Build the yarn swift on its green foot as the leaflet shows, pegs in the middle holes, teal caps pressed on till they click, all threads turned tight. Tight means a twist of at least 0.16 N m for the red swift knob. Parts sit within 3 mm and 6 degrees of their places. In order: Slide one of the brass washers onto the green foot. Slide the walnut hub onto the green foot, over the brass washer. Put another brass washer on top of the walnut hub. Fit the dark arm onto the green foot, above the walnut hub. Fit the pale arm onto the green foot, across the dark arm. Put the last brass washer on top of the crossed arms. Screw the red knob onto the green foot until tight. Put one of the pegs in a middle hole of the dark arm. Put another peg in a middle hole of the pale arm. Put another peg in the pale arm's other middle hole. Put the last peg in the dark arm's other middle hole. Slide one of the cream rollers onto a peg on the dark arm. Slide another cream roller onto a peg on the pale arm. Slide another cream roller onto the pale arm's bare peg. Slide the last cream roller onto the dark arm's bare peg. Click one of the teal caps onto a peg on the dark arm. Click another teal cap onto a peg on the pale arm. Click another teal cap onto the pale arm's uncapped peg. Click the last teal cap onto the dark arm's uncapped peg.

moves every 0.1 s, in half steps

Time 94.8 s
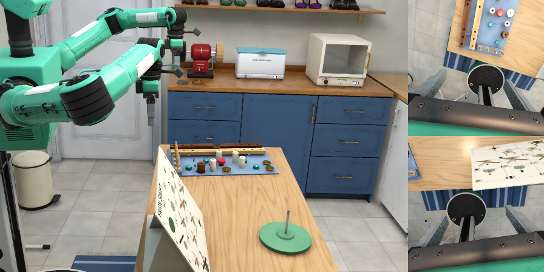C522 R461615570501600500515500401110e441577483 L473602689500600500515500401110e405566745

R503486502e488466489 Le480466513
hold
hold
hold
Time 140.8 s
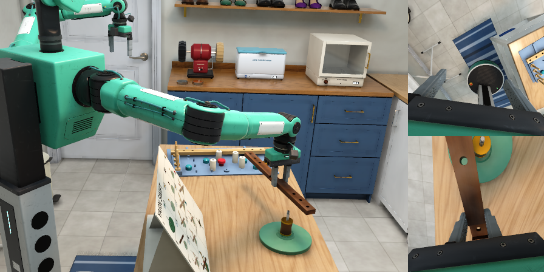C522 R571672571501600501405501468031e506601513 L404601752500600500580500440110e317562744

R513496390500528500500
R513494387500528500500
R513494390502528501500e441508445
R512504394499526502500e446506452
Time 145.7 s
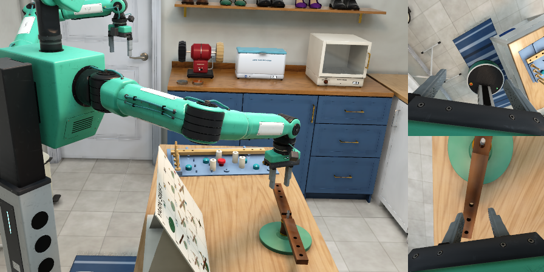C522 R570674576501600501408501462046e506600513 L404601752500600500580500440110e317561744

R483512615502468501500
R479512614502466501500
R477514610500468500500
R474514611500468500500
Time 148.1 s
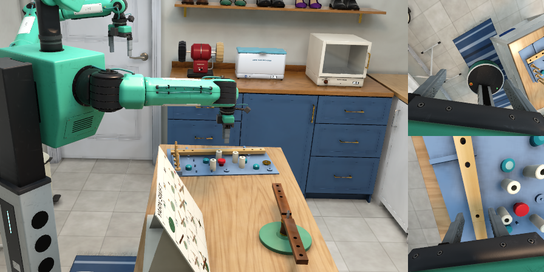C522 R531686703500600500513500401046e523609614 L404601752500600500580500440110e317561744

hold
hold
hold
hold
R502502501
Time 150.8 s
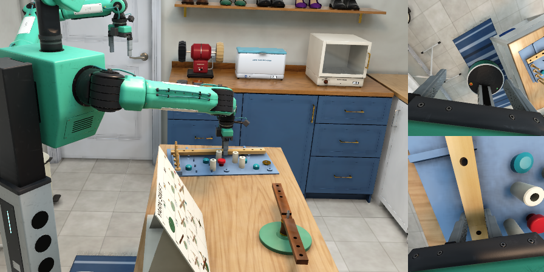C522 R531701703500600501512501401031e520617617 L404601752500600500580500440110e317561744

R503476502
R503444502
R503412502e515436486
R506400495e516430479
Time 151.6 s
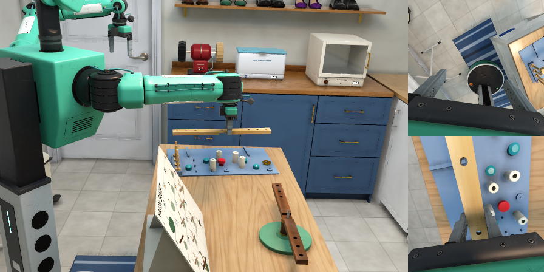C522 R534673693501600501512501401031e527601602 L404601752500600500580500440110e317561744

R538496393499502502500
R538502393499502502500
R536506392499504502500
R537506395
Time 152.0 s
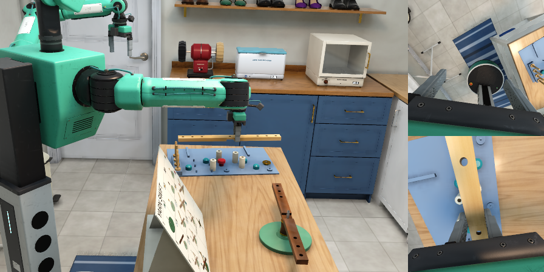C522 R541672670501600501510501401031e530600580 L404601752500600500580500440110e317561744

R538506393
R538504393499502502500
R538504393
R537506395499504502500e482490404
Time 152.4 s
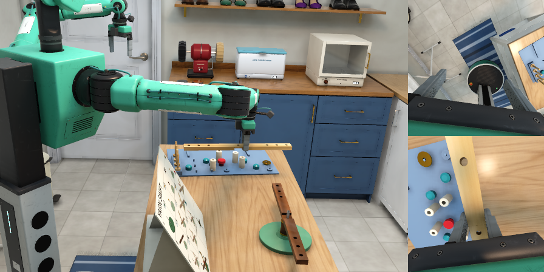C522 R548672646501600501509501400031e528600558 L404601752500600500580500440110e317561744

R538506393e478492403
R538504393e472496404
R537506395500502500500e468500406
R538504396500504500500e464498412
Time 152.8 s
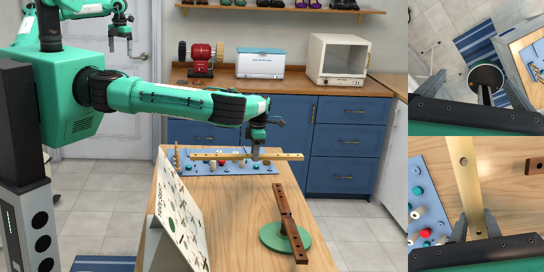C522 R555673623501600501507501400031e523600540 L404601752500600500580500440110e317561744

R538506393
R538506393499502502500
R539506392499502502500
R538504396499504502500
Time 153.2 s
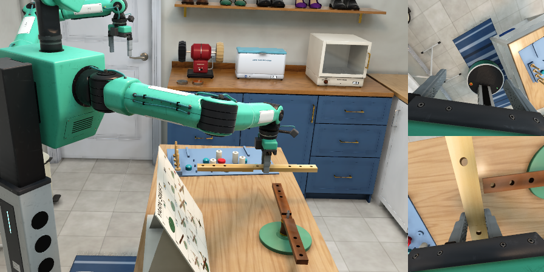C522 R563673600501600501505501400031e515600525 L404601752500600500580500440110e317561744

R538506393
R538506393
R538506393500502500500e450506440
R538504393500504500500e452506444
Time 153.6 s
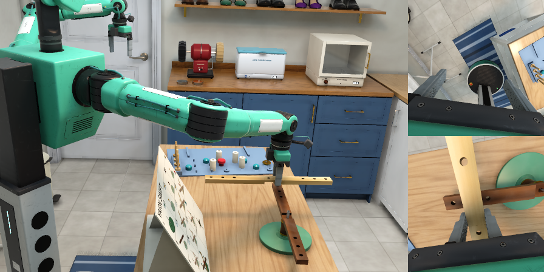C522 R570673577501600501504501400031e508601515 L404601752500600500580500440110e317561744

R538504393e455510451
R537506395499502502500
R536510397499504502500
R535510404
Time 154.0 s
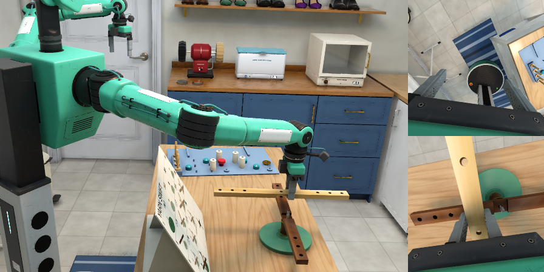C522 R577674554500600501501501400031e502602508 L404601752500600500580500440110e317561744

R528516426
R519524452
R511520478
hold
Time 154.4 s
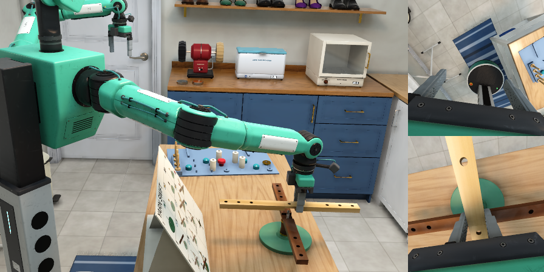C522 R581677542500600501501501400031e501602507 L404601752500600500580500440110e317561744

hold
hold
R503506500
R503510500
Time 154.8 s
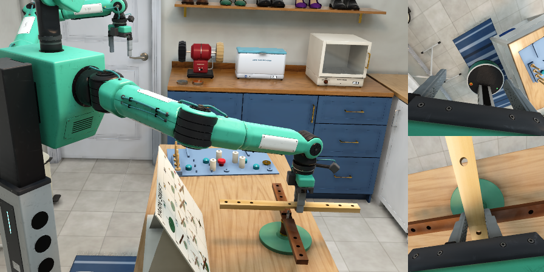C522 R581677542500600501501501400031e501602507 L404601752500600500580500440110e317561744

R502514501
R503516502500502500500
R503518502
R503518502
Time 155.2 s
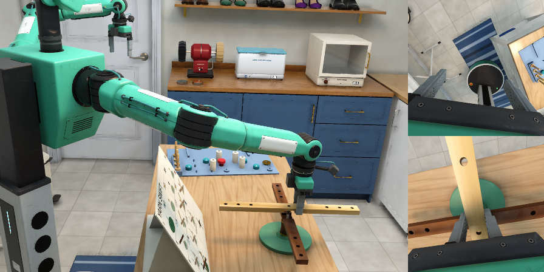C522 R580679543501600501500501400031e501602508 L404601752500600500580500440110e317561744

R503518500
R503516500
R503516500
R504516501
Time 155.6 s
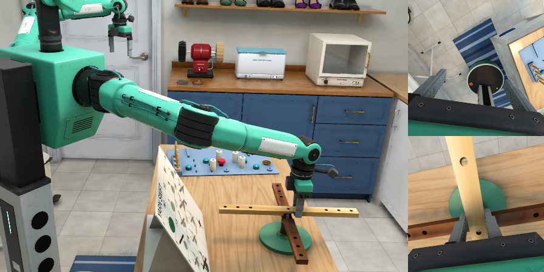C522 R580682543501600501500501400031e502602508 L404601752500600500580500440110e317561744

R504514501
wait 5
R504506501
hold
hold
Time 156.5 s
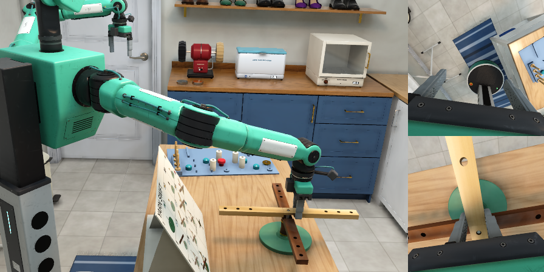C522 R580683543501600501500501400031e502602509 L404601752500600500580500440110e317561744

R503524500
R503540500502500501515
R504534501
R504518501
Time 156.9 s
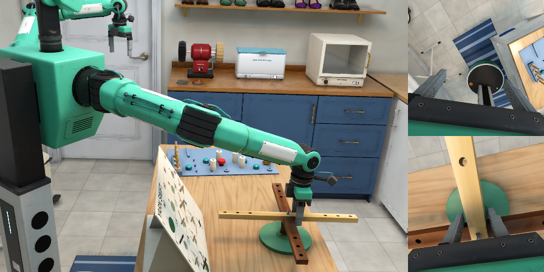C522 R581688543501600501500501400046e504601510 L404601752500600500580500440110e317561744

hold
hold
hold
R505480504
R507454510499500502507e472504471
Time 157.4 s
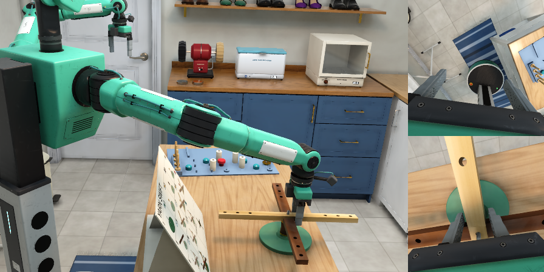C522 R581686543501600501500501400046e503601510 L404601752500600500580500440110e317561744

R513448540499504502500e486504485
R521460571500506500500e505502506
R528482596500508500500
R530500606500508500500
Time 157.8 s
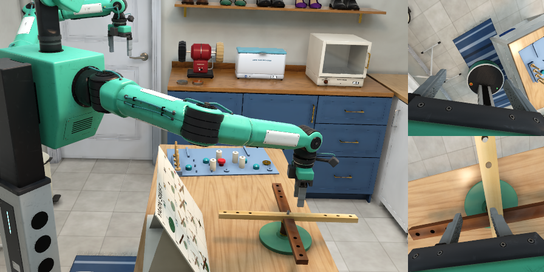C522 R584676556501600501496501400053e507601514 L404601752500600500580500440110e317561744

R522512607500508503500
R515512606502510501500
R506512608500510500500
R504510608500510500500
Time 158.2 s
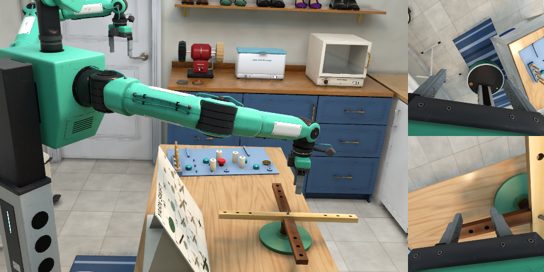C522 R587677578500600501489501401053e516601527 L404601752500600500580500440110e317561744

R501512611500510500500
R499512610500510500500
R498512609500508500500e522490547
R495512609502508501500e522490554
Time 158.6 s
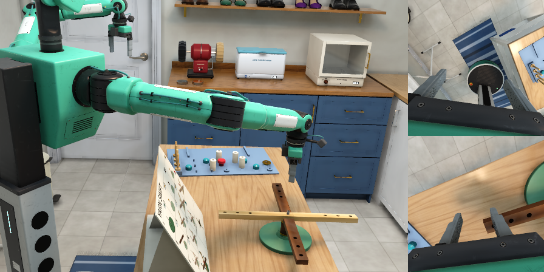C522 R586678602500600501482501402053e523601541 L404601752500600500580500440110e317561744

R494510608502510501500e517492553
R491512608500510500500e516494555
R491510608500510500500e514492561
R491510608500510500500
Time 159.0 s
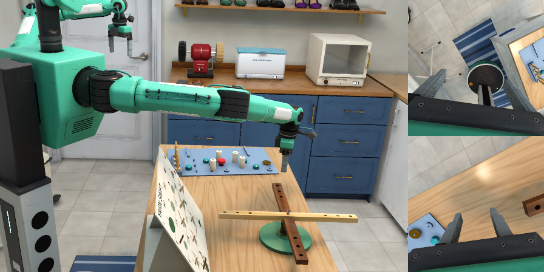C522 R583679625500600501475501403053e528601558 L404601752500600500580500440110e317561744

R491512608500510500500
R491512608501508498500
R492512607501508498500
R491512608500510500500
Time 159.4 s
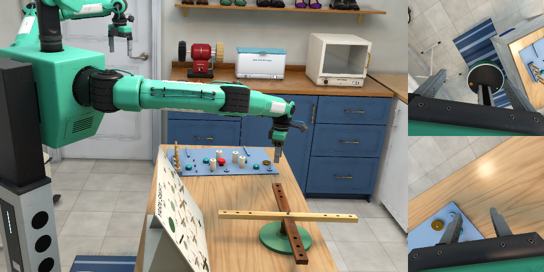C522 R581681648501600501468501405053e530603576 L404601752500600500580500440110e317561744

R491510608502510501500
R489510610502508501500
R492512604500508500500
R491514598500508500500
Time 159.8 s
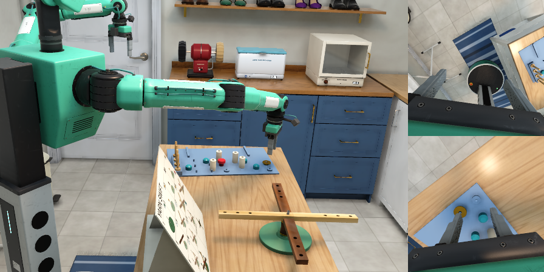C522 R578682670500600501462501408053e528607597 L404601752500600500580500440110e317561744

R495522576501506498500
R499526547500504497500
R505520524
hold
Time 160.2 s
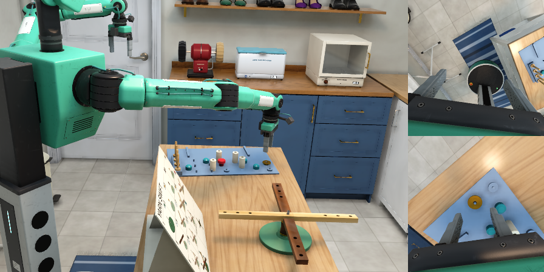C522 R576685681501600501458501409053e524611610 L404601752500600500580500440110e317561744

hold
hold
R508528503
R506550505
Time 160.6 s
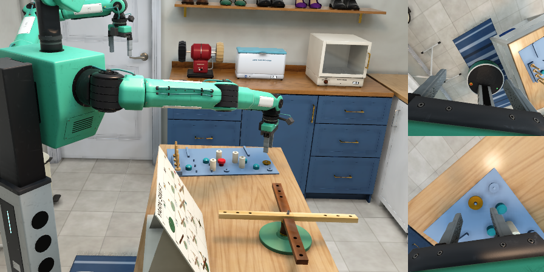C522 R577687681501600501458502409053e524612610 L404601752500600500580500440110e317561744

R506566505
R508566506
R508558503
R506546505
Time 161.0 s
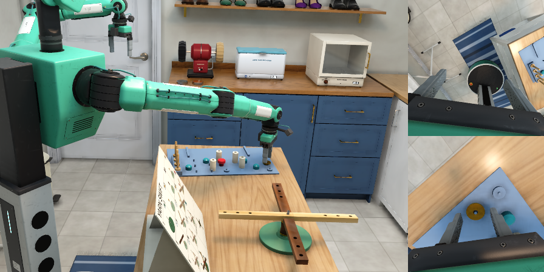C522 R577699682501600501458501409053e521619615 L404601752500600500580500440110e317561744

R508528503
hold
hold
R509506504502500501460
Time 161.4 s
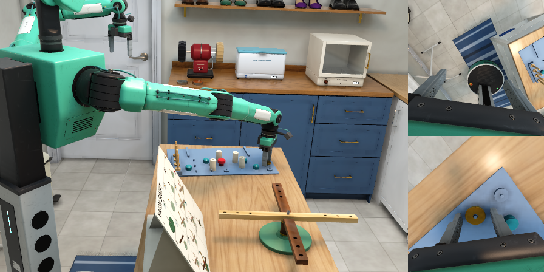C522 R577702682501600501458502409053e520621616 L404601752500600500580500440110e317561744

R508506506502500501460
R506506505499500502460
R506506505499500502490
R508506503500500500490
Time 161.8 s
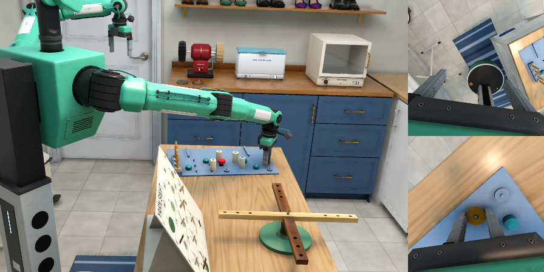C522 R577702682500600502458501409036e519621617 L404601752500600500580500440110e317561744

R508506503500500500490
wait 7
R506504505
hold
hold
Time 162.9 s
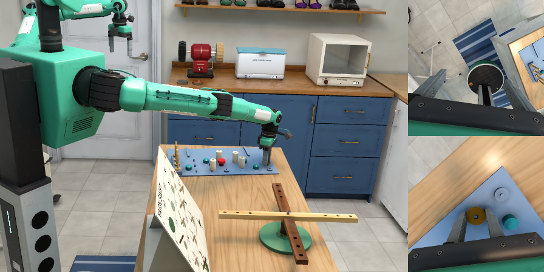C522 R576702682500600501458501409036e520621616 L404601752500600500580500440110e317561744

hold
R508478503
R506448499e530438457
R506426479e539418432
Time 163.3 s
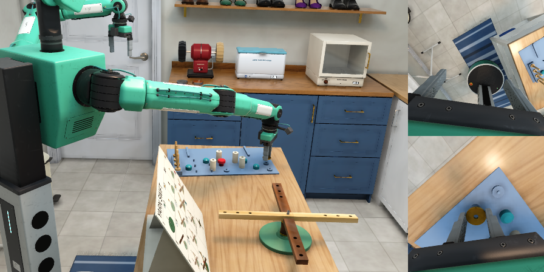C522 R576694681501600501458502409036e522617613 L404601752500600500580500440110e317561744

R502422454
R504438425
R502462404
R504484392
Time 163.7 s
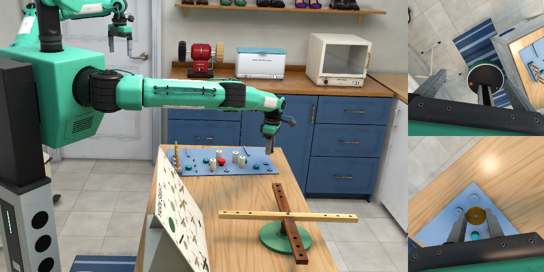C522 R576682664501600502458502409036e529605592 L404601752500600500580500440110e317561744

R502494391
R503496390
R502496391
R503498390
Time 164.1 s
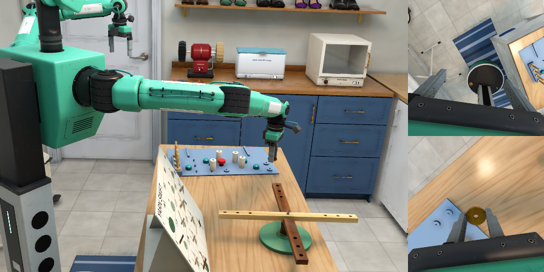C522 R575680640501600502458502409036e530602568 L404601752500600500580500440110e317561744

R503498390
R502496391
R502496391
R502496391
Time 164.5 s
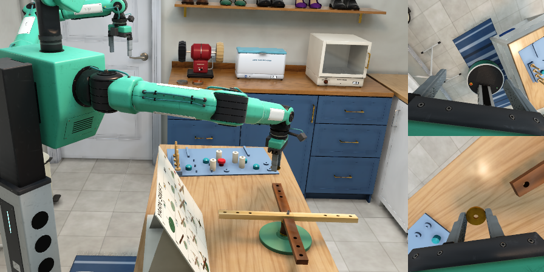C522 R575679616501600502458502409036e525601547 L404601752500600500580500440110e317561744

R504498392
R503498390
R502496391
R502496391
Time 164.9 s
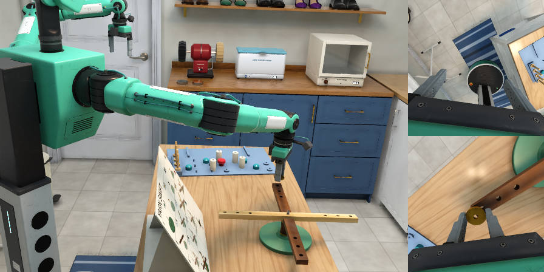C522 R574677593501600502458502409036e517601529 L404601752500600500580500440110e317561744

R502496391499500502500
R503498390
R502498391e439510421 Le475500496
R502496391
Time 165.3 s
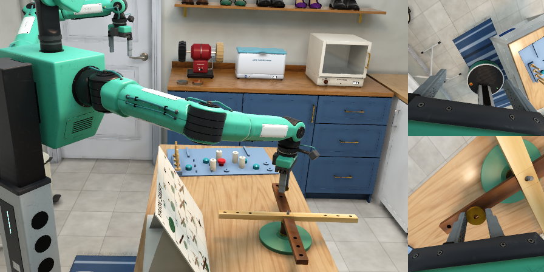C522 R574675569501600501458502409036e507601514 L404601752500600500580500440110e317561744

R501498393
R502500394
R503502400
R504510425
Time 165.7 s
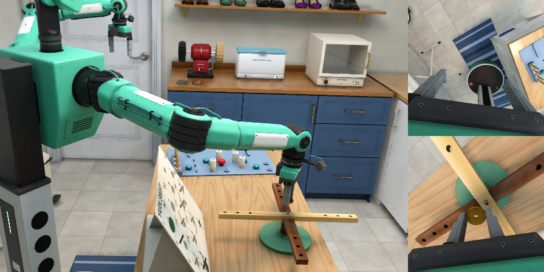C522 R573675547501600502458502409036e498603504 L404601752500600500580500440110e317561744

R503520452e466508469
R504518478e474506478
R505510494e479504482
Re482500484
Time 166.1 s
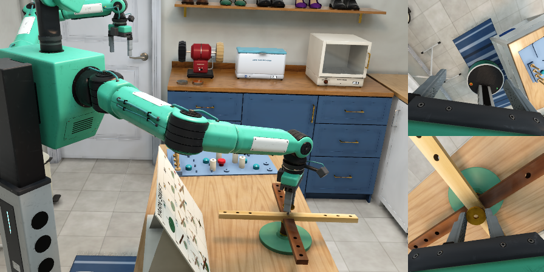C522 R573677543500600501458501409036e496603502 L404601752500600500580500440110e317561744

hold
hold
hold
R504512501
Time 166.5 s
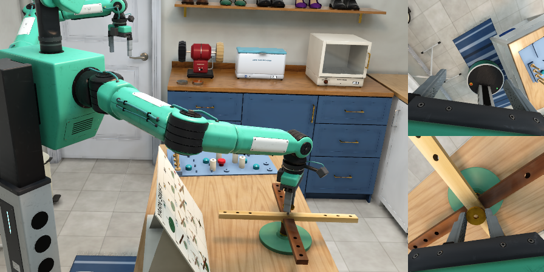C522 R573677543501600501458501409036e496604502 L404601752500600500580500440110e317562744

R504516501
R504518501
R504518501
R503516500
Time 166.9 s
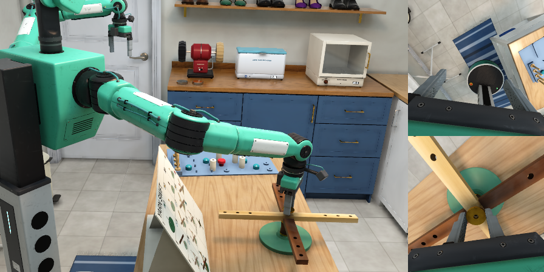C522 R573679542501600501458501409036e496603503 L404601752500600500580500440110e317562744

R503516500
R504514501
hold
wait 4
R504508501
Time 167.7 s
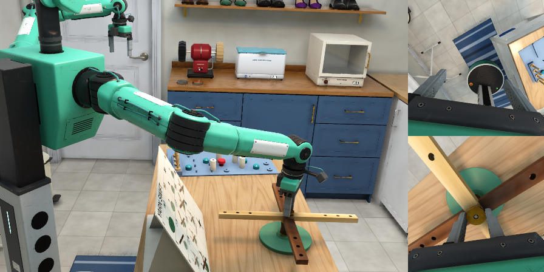C522 R573681542501600501458501409036e496603503 L404601752500600500580500440110e317562744

hold
hold
hold
R503514500
R503524500500500500516
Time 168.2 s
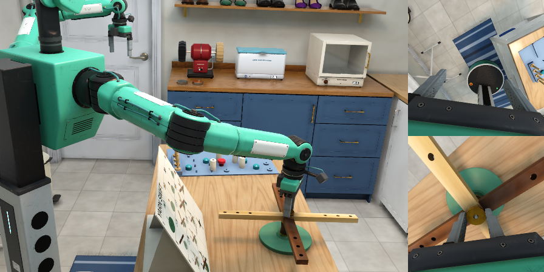C522 R573682542501600501458501409036e497603503 L404601752500600500580500440110e317562744

R504520501
R504512501
hold
hold
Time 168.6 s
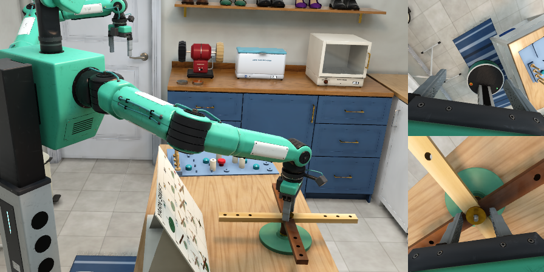C522 R573684542501600501458501409052e497603503 L404601752500600500580500440110e317562744

hold
hold
hold
hold
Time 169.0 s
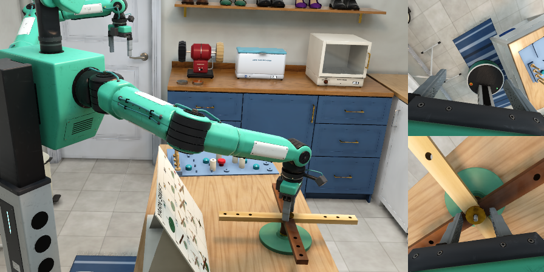C522 R573683542501600501458501409052e497603503 L404601752500600500580500440110e317562744

R503480502
R502454511e471506475
R490448540
R478460572502502501500
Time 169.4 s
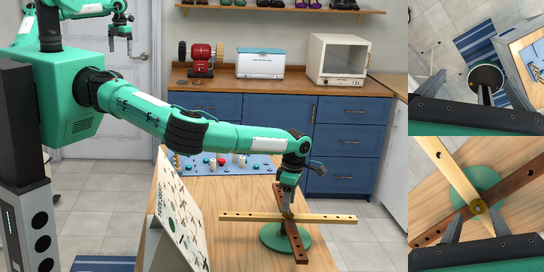C522 R572675546501600501458502409052e496603502 L404601752500600500580500440110e317561744

R471484591
R468504601499502502500
R466514605
R466516602502502501500e514502515
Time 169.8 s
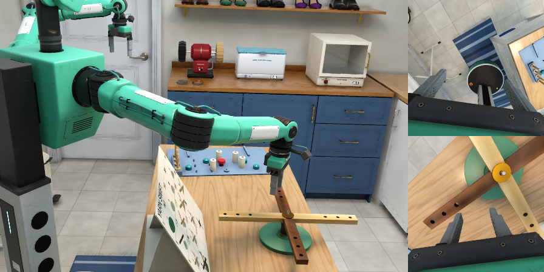C522 R565673566501600500457501410052e500602506 L404601752500600500580500440110e317561744

R466514602502502501500e518504519
R466512602502502501500
R466514605
R467514603502502501500
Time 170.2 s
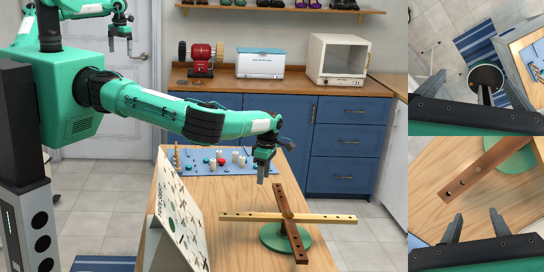C522 R557675588500600501456501410052e508602515 L404601752500600500580500440110e317561744

R467514603
R466514602500502500500
R466514602500502500500
R466514602
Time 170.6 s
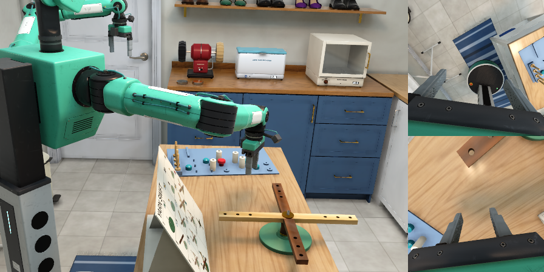C522 R549677610501600501454501411052e517601528 L404601752500600500580500440110e317561744

R466512602502502501500e535492567
R467512603e534490571
R466512605e531492579
R466514602500502500500e526496582
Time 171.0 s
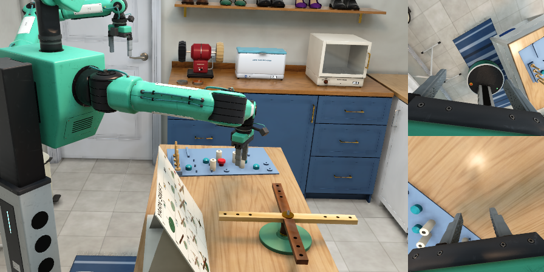C522 R541679632500600501453501412052e525600545 L404601752500600500580500440110e317561744

R466514602e522494587
R466514602502502501500e518492592
R467512603502502501500
R466512602500502500500
